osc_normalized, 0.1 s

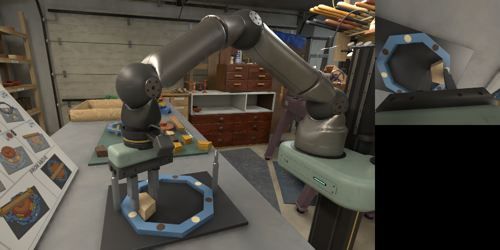R 644 165 43, 1 0 -100, 90 44 1, 29. Base. Camera 646 517 293, -24 -93 -27, -97 24 1

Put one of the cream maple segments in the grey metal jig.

[0.001, -0.001, -0.018, 0.000, 0.000, 0.000, 0.67, 0.000, 0.000, 0.000]
